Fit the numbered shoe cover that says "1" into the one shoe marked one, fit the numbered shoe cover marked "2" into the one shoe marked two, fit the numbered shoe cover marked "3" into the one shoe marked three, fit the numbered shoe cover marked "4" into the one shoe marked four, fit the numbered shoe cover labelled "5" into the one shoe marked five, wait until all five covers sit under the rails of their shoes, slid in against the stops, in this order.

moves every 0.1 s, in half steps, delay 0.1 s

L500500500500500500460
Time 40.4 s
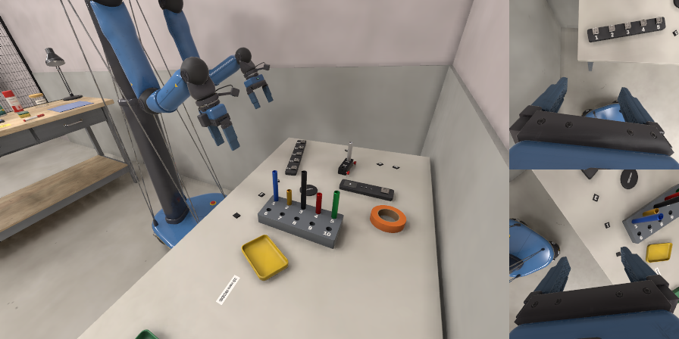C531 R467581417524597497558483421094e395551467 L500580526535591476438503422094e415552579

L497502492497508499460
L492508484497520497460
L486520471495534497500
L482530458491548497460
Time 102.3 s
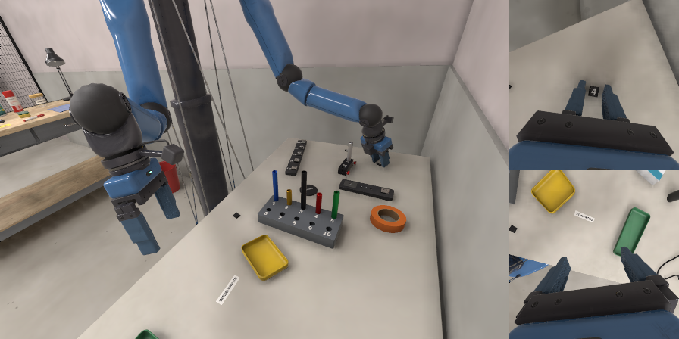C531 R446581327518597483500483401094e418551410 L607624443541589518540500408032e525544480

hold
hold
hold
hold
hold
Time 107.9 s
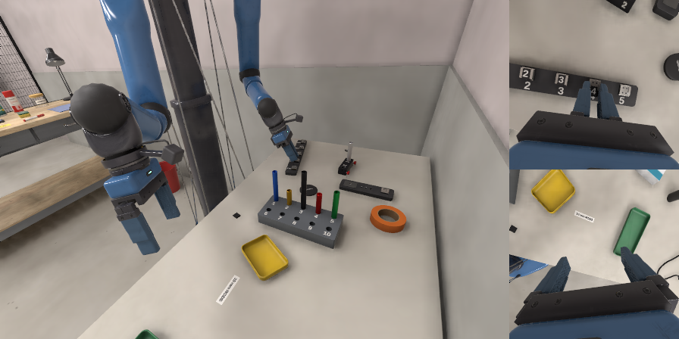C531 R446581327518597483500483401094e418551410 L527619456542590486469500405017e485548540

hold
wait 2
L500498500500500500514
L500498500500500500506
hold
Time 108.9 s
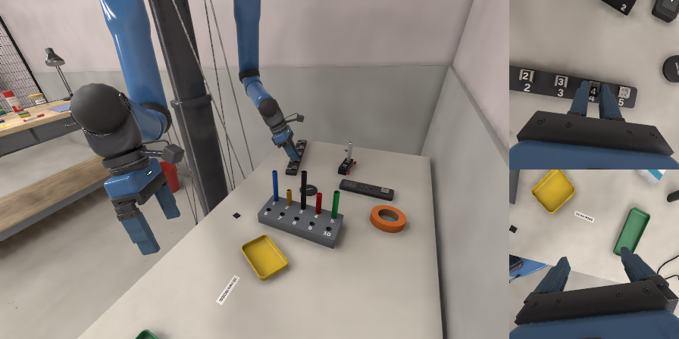C531 R446581327518597483500483401094e418551410 L527619456542590486469500405023e485548540

L485504505507500521500
L477504508509500528500
L472504511511500532500
L473506509511500532500
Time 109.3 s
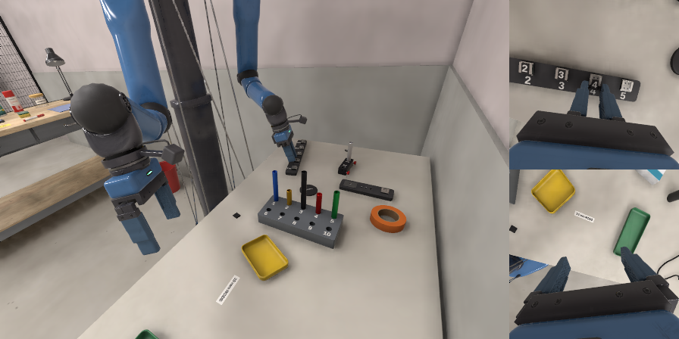C531 R446581327518597483500483401094e418551410 L523620458524597493469501405023e482549536

L481506506511500532500
L489504504508500525500
L496500501504500511500
L498500501
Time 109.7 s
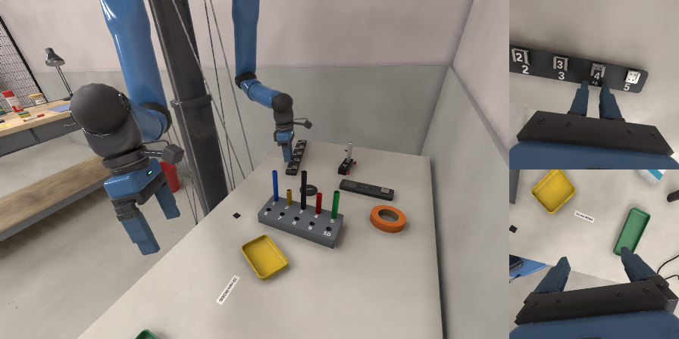C531 R446581327518597483500483401094e418551410 L520621459507600498469500405023e481551531

hold
L499500503500500500489
hold
L500500500
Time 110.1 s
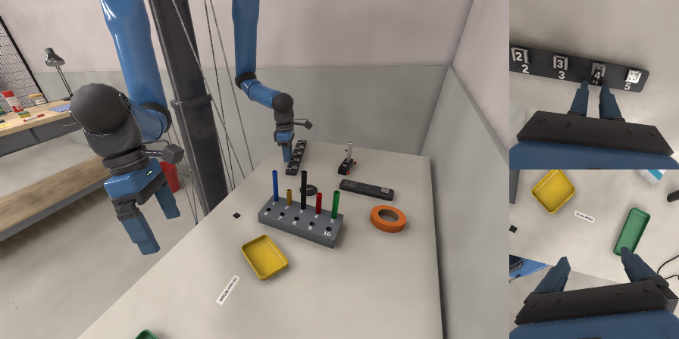C531 R446581327518597483500483401094e418551410 L520621459507600498468500405021e480551531

hold
hold
hold
L502498499
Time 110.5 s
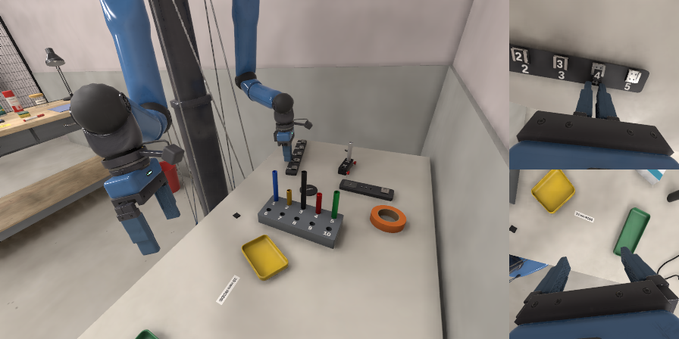C531 R446581327518597483500483401094e418551410 L520621459507600498468501405012e481551531

L508498497
L511500496
L511500496
L509498497
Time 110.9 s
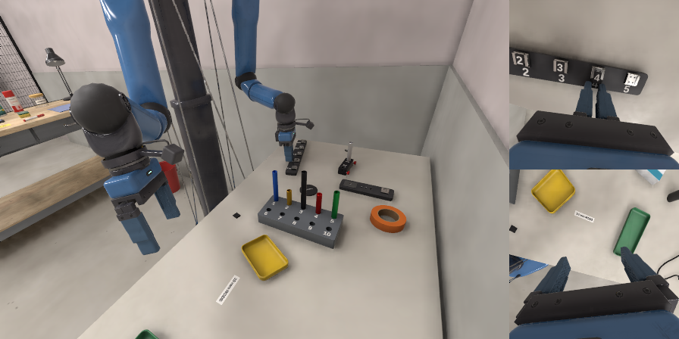C531 R446581327518597483500483401094e418551410 L522621458506600498469501405012e481551529

L508498497
hold
hold
hold
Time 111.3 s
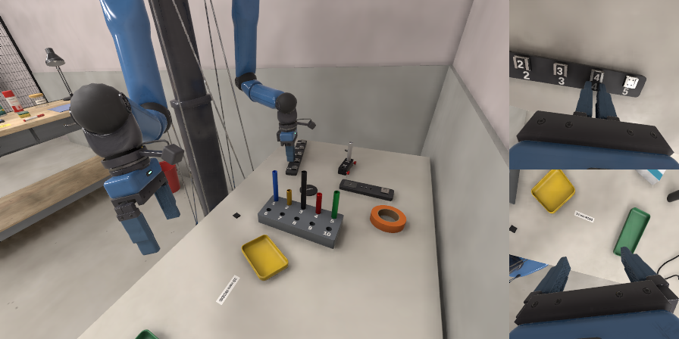C531 R446581327518597483500483401094e418551410 L523621458506600498468501405012e481551528

L502500499
hold
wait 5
L503486503495492497500
L508472506492482496500
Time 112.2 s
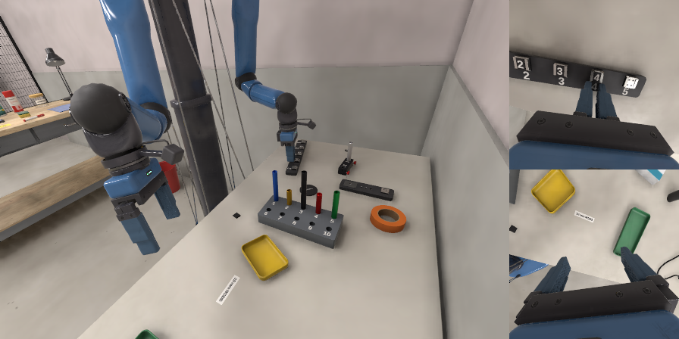C531 R446581327518597483500483401094e418551410 L523620458506600498469500405012e480551529

L522466508491462497500
L531470511489442499520
L540476514487430500500
L547480514489422499500
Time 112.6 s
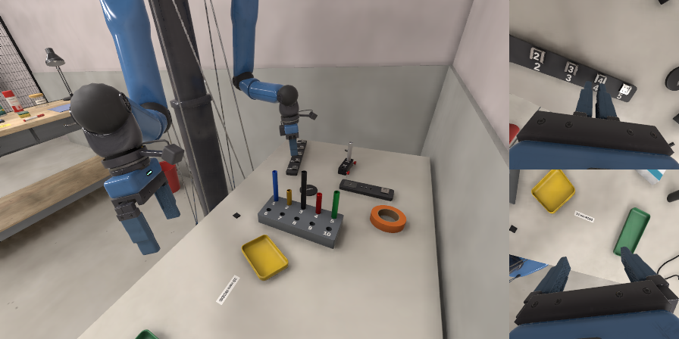C531 R446581327518597483500483401094e418551410 L528613460510599493504492400012e476550529

L549484515490418501500
L551486515489418504500
L551490515489418504500
L553492514490420501500
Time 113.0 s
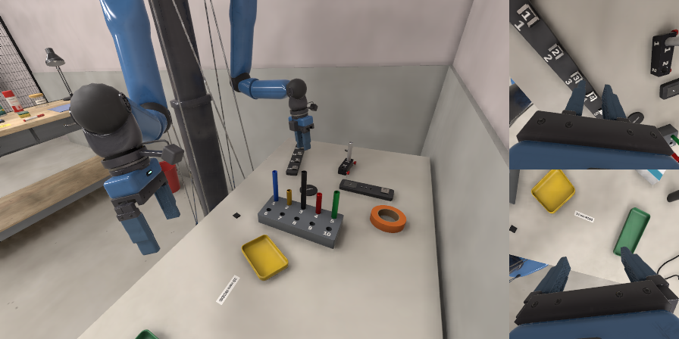C531 R446581327518597483500483401094e418551410 L539610463513599491562485423032e475551523

L554494516491420503500
L556494515489418504500
L556496515489418504500
L558498515489418504500
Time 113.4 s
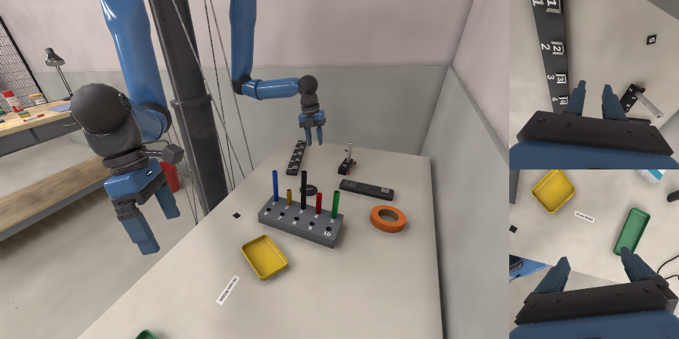C531 R446581327518597483500483401094e418551410 L552609466515598491596483476032e478553516

L558500515489420504500
L558502515489420506500
L560504516489418506500
L560506516489418506500
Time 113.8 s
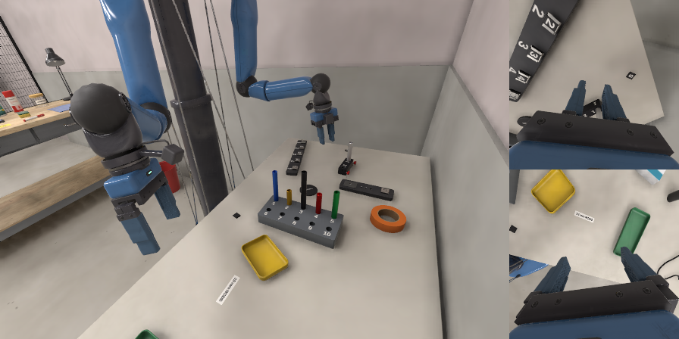C531 R446581327518597483500483401094e418551410 L565609470516598493591488539032e486554510

L560508516490418508500
L563512517492420509500
L563518517493420511500
L560522516496422512500
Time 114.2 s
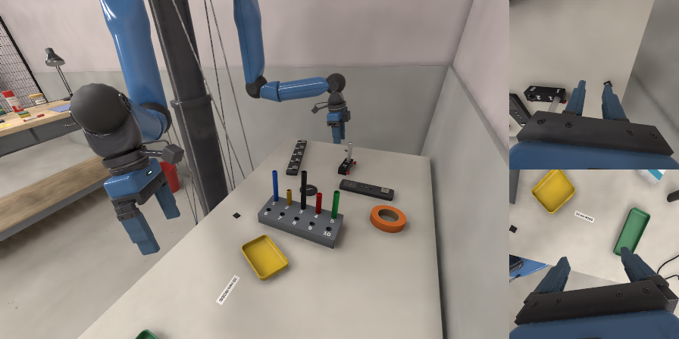C531 R446581327518597483500483401094e418551410 L579612473513599495551497586032e498554504

L550524511498436513500
L534524508500454513500
L521520506502472512500
L510516505503486509500
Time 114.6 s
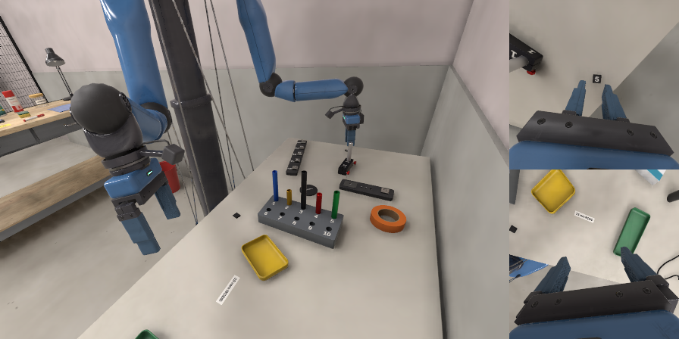C531 R446581327518597483500483401094e418551410 L589618475504600498509501600032e511552501

L504512501502494506500
L500508500501498504500
L500504500
hold
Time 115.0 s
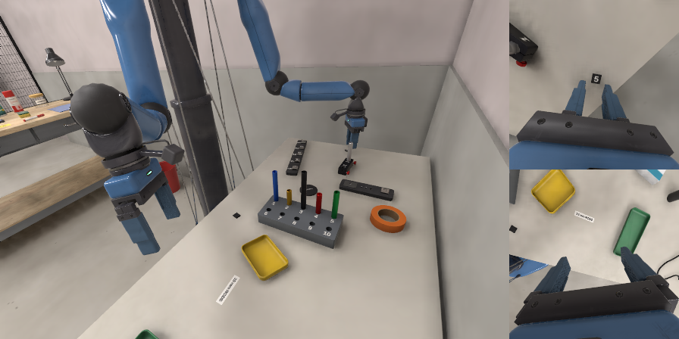C531 R446581327518597483500483401094e418551410 L590620476500600500504500600032e514552500

hold
hold
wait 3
L503506501
L505512503
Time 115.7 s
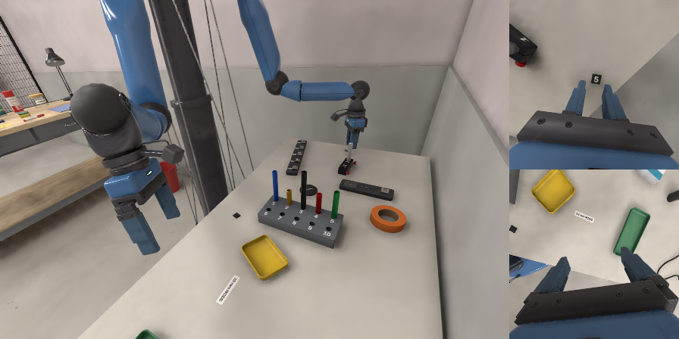C531 R446581327518597483500483401094e418551410 L590621476500600500505500600032e514552500

L505514503500498500500
L503514501
L503512501
L503510501499500498500
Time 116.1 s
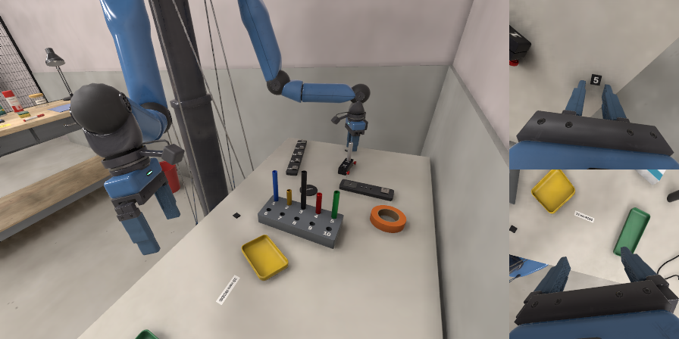C531 R446581327518597483500483401094e418551410 L591624476500600500504500600032e516551499

L500508500
L498506501
hold
hold
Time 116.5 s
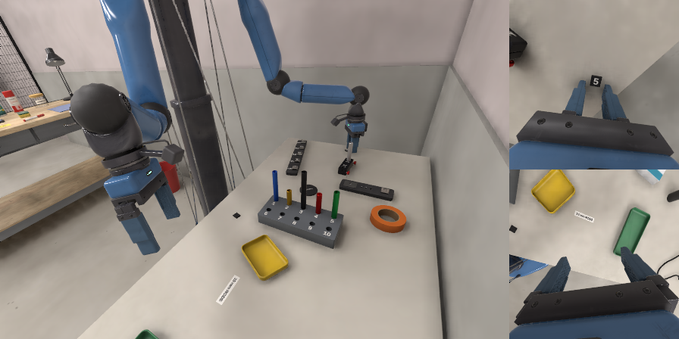C531 R446581327518597483500483401094e418551410 L591625476501600500504500600032e515551500

L500500500500500500468
hold
hold
hold
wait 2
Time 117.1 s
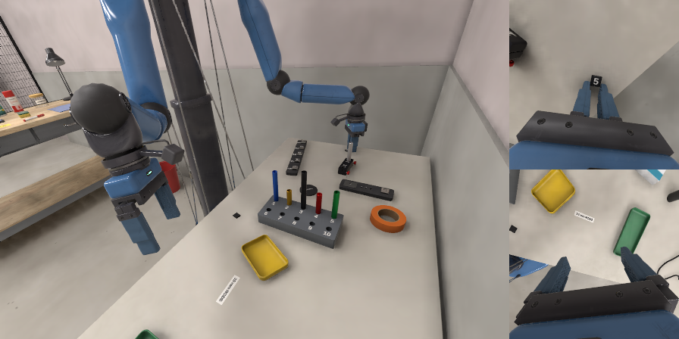C531 R446581327518597483500483401094e418551410 L591625476501600500504500600017e515551500

hold
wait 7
L497492499499502496500
L493484498497506492500
L484476495497516491500
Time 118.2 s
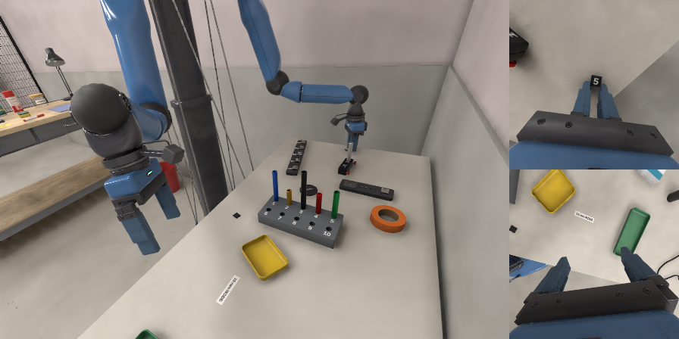C531 R446581327518597483500483401094e418551410 L590624476503600499506501600017e513552500

L472470491498530488500
L452468482499552485500
L435468475502570487500
L428472473505578490500
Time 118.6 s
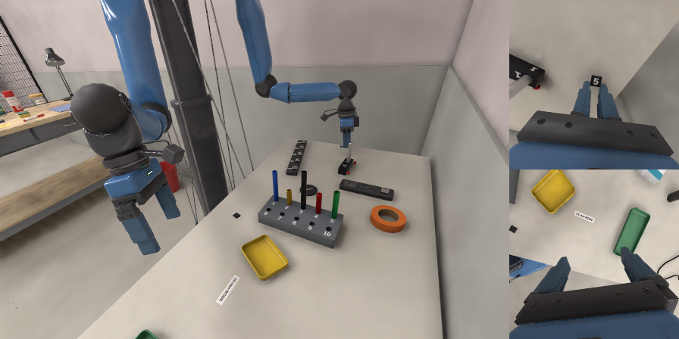C531 R446581327518597483500483401094e418551410 L580616472512599495542499591017e498554504

L425478472506582492500
L425482472506584494500
L428486473507584496500
L430490473509584497500
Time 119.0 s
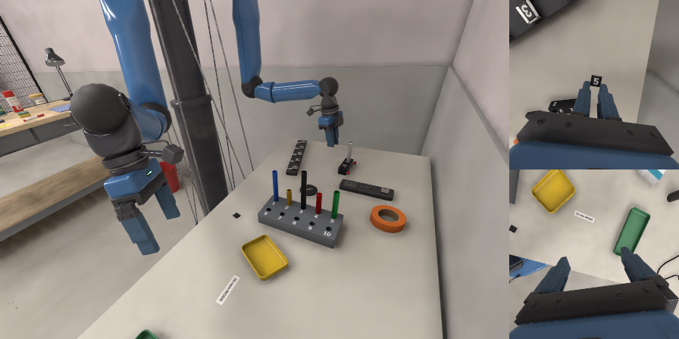C531 R446581327518597483500483401094e418551410 L563612466514599492588491547017e486554510

L430492473509584497500
L432492474508584497500
L434494473508584497500
L434496473508582497500
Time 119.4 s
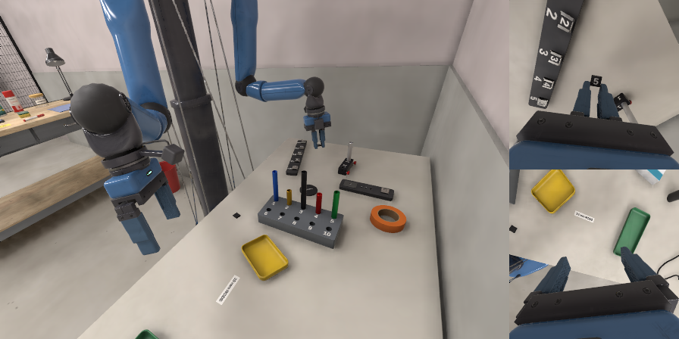C531 R446581327518597483500483401094e418551410 L548610460511599491598487483017e480553517

L435498475508582497500
L437500477506584498500
L437502477506584498500
L439504474508584497500
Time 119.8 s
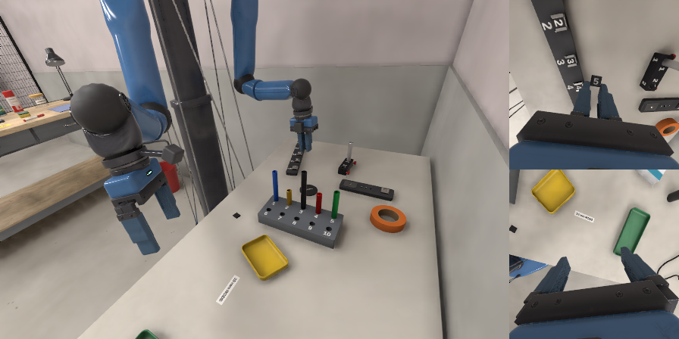C531 R446581327518597483500483401094e418551410 L534610455508599491567488426017e479552523

L441506475508584497500
L441508475506584500500
L442512477507580502500
L451516479507572502500
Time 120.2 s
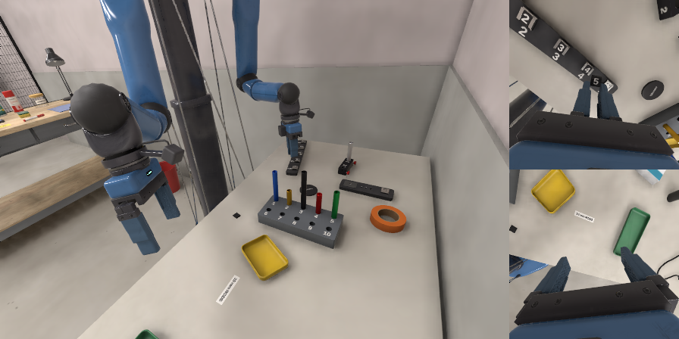C531 R446581327518597483500483401094e418551410 L520612449504600493509493401017e483552526

L460520480507562502500
L469522483507546502500
L480524490507532502500
L492520494505518503500
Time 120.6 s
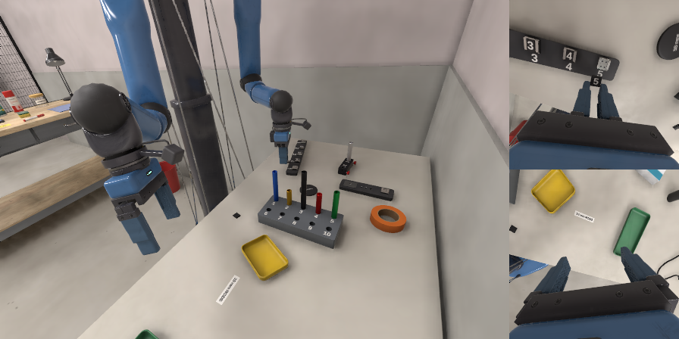C531 R446581327518597483500483401094e418551410 L513617446501600498471498404017e487553523

L499512496505506503500
L499506498
L500502500500500500500
hold
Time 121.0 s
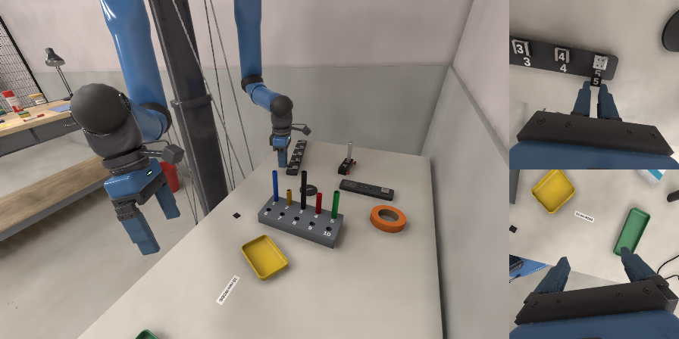C531 R446581327518597483500483401094e418551410 L513619445500600500468500405017e488553521

hold
hold
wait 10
L505502496
L510504492
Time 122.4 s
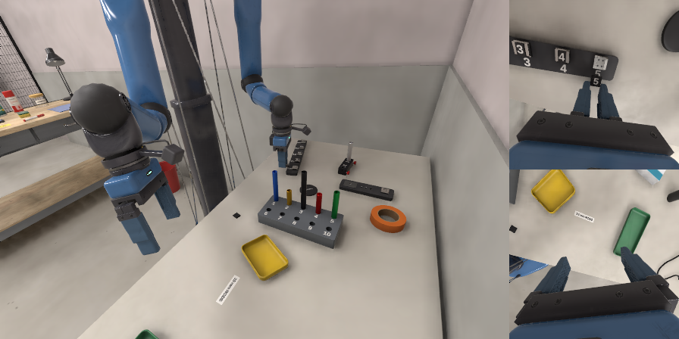C531 R446581327518597483500483401094e418551410 L513619445500600500468500405017e488553520

L511504494
L509504497
L506504498
L502504499
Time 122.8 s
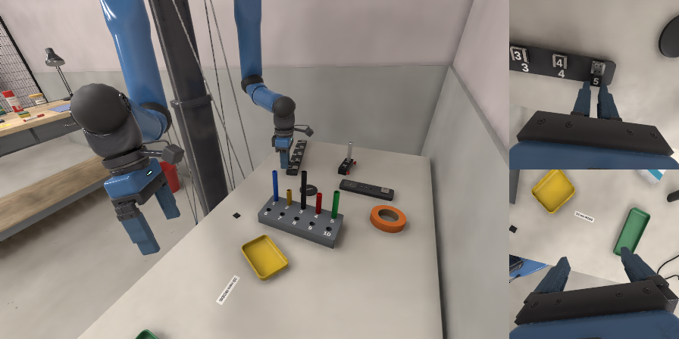C531 R446581327518597483500483401094e418551410 L515620444500600500468500405017e488554519

L503502501
L504500501
L506500498
L508500497
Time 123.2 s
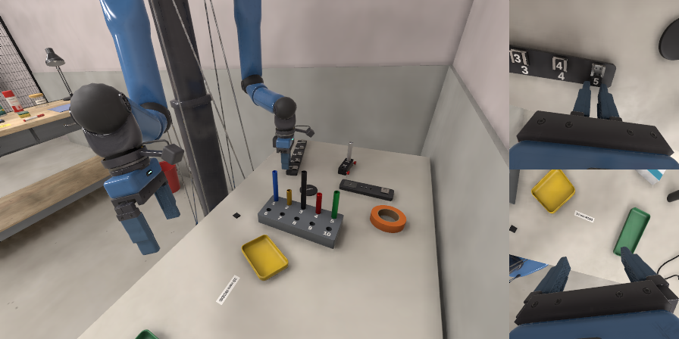C531 R446581327518597483500483401094e418551410 L516621444500600500468500405017e488554518

L509498497
L508500497
L506500498
hold
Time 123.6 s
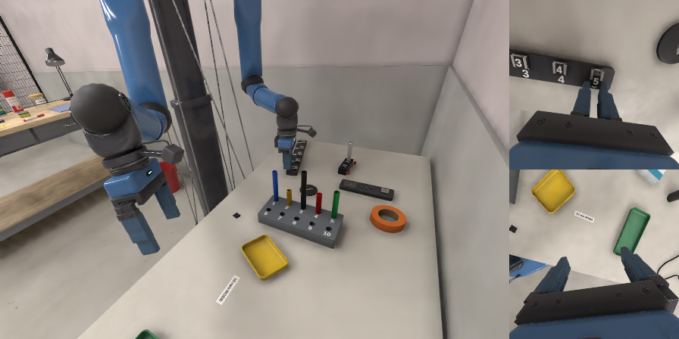C531 R446581327518597483500483401094e418551410 L518621444500600500468500405017e488554517

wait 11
L500500500500500500515
L500500500500500500506
hold
hold
hold
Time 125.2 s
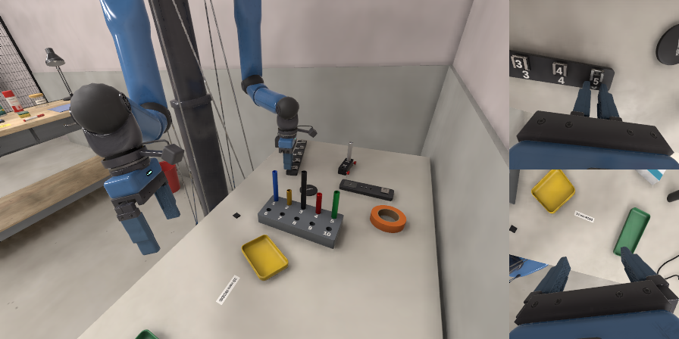C531 R446581327518597483500483401094e418551410 L518621443500600500468500405023e488554517

hold
L498500501
L492500503499500496500
L487500504497500492500
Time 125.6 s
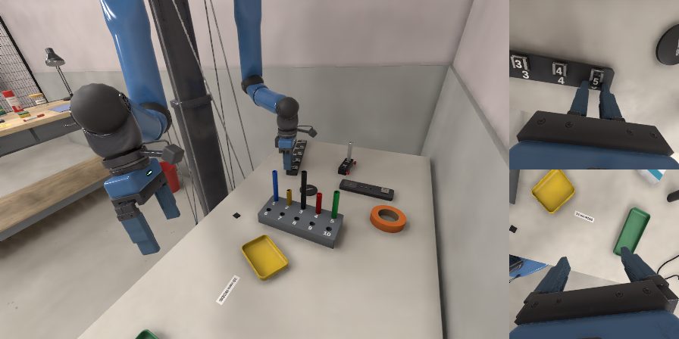C531 R446581327518597483500483401094e418551410 L517621443500600500468500405023e488554518

L491500503497498491500
L494500502497498491500
hold
hold
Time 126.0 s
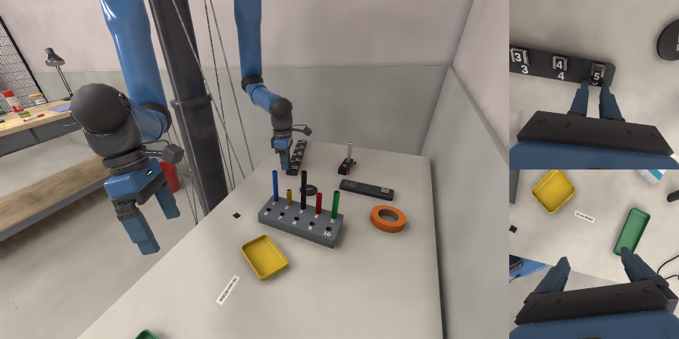C531 R446581327518597483500483401094e418551410 L515621444507600498469500405023e488553521

L500500500500500500489
hold
L500498500
hold
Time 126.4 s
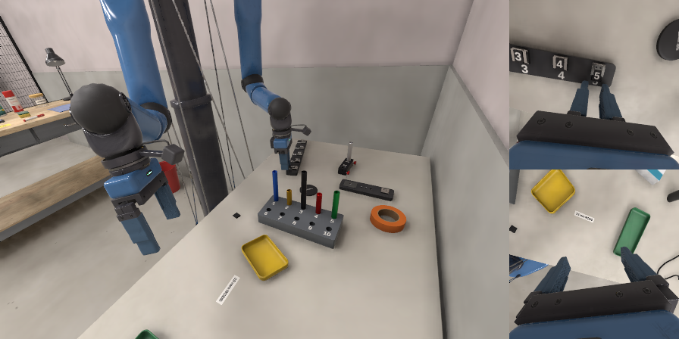C531 R446581327518597483500483401094e418551410 L516621444507600498469500405023e488553521

hold
L500500500
hold
L504500499
L508500497
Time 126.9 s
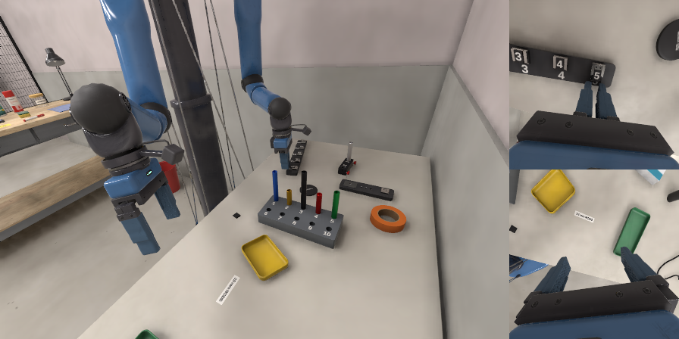C531 R446581327518597483500483401094e418551410 L516621444507600498469500405012e488553521

L509500497
L511498496
L509498497
L508498497
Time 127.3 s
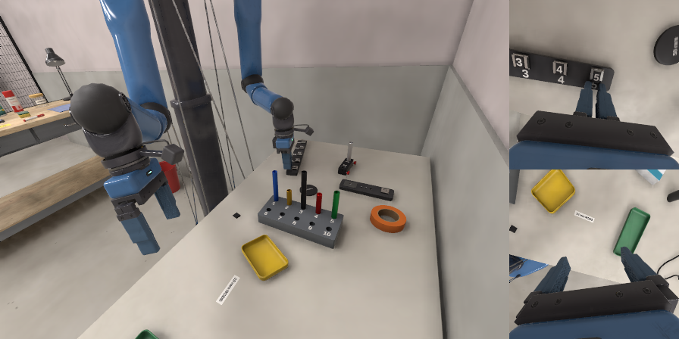C531 R446581327518597483500483401094e418551410 L518621443507600498469500405012e488554519

hold
hold
hold
hold
hold
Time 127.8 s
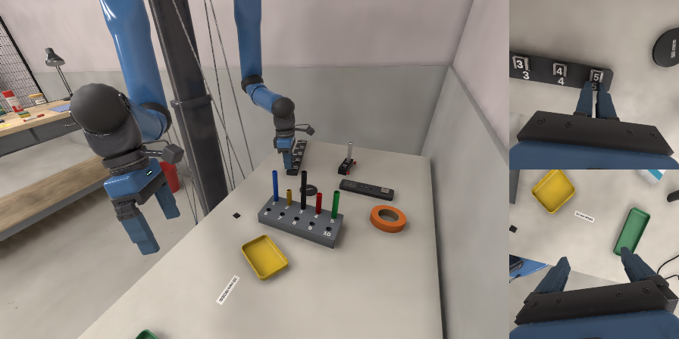C531 R446581327518597483500483401094e418551410 L518621443507600498469500405012e488554519

hold
hold
hold
hold
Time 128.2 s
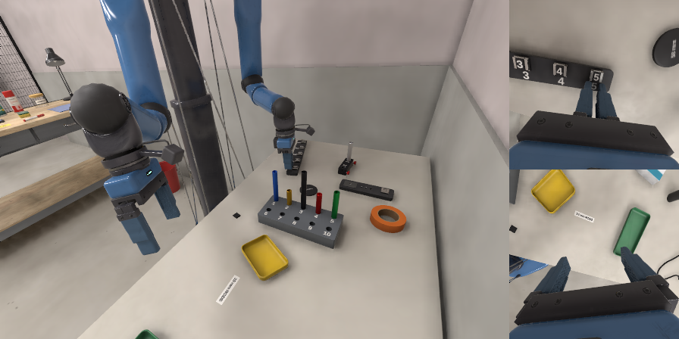C531 R446581327518597483500483401094e418551410 L518621443507600498469500405012e488554519

hold
L495490504497500497500
L491480505495500491500
L486474509493500485500
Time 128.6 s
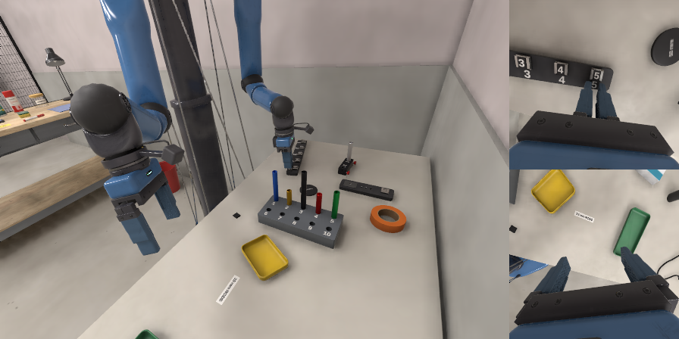C531 R446581327518597483500483401094e418551410 L518618444510599496469499405012e488553522

L485470511489498480540
L485468513488496477540
L485466513487494475540
L486468515484496476540
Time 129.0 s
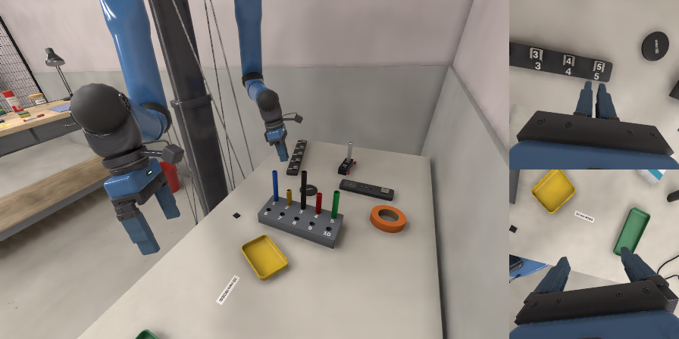C531 R446581327518597483500483401094e418551410 L514611446527595488472496404012e490551533

L488470515482498477540
L488470515480500477540
L487472513478502478540
L489478510479504482540
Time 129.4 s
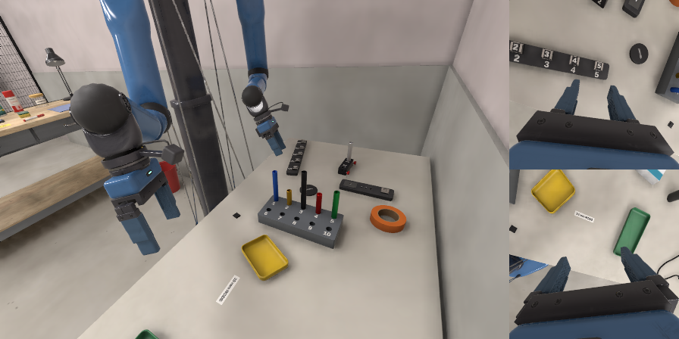C531 R446581327518597483500483401094e418551410 L511604450544586473470486406063e498546544

L492482509483506487531
L494488506486506490500
L496492506491504492500
L497498503494502496500
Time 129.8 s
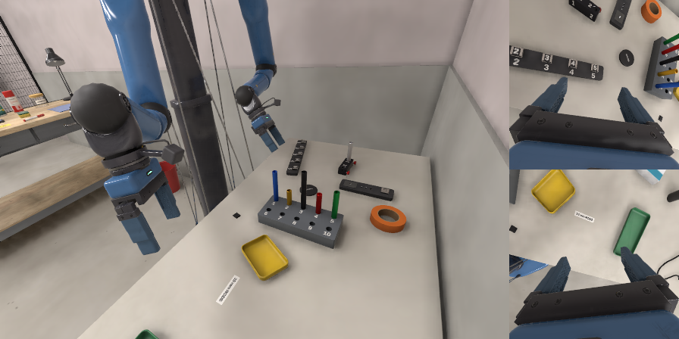C531 R446581327518597483500483401094e418551410 L510601451549579463465479409094e507543548

hold
hold
hold
hold
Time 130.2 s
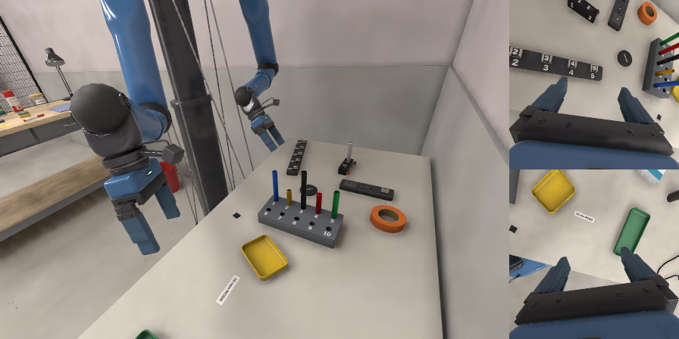C531 R446581327518597483500483401094e418551410 L510602451550578461465478409094e508543548

hold
hold
hold
hold
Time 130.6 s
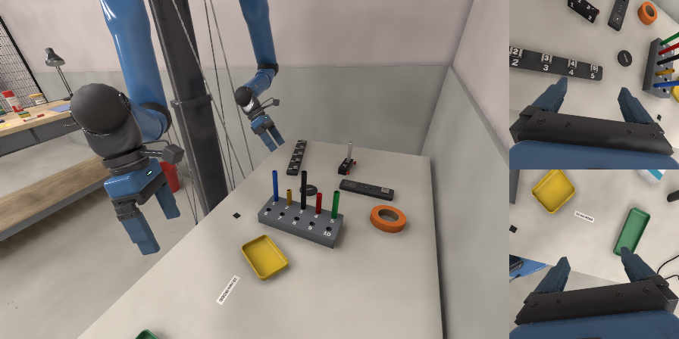C531 R446581327518597483500483401094e418551410 L510602451550578462465478409094e508543548

hold
hold
hold
hold
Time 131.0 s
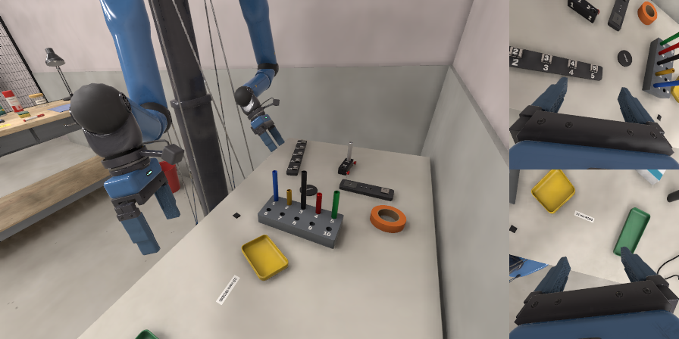C531 R446581327518597483500483401094e418551410 L510602451550578462465478409094e508543548

hold
hold
hold
hold
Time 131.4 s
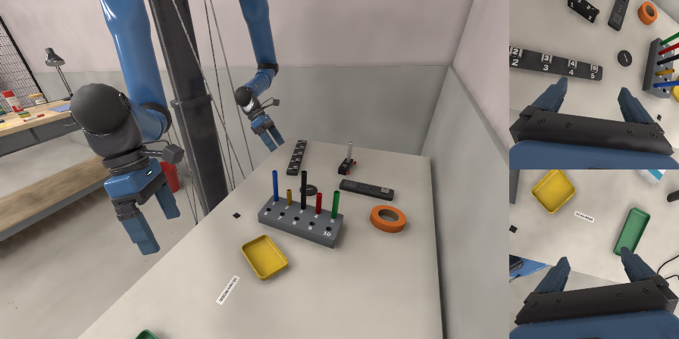C531 R446581327518597483500483401094e418551410 L510602451550578462465478409094e508543548

done
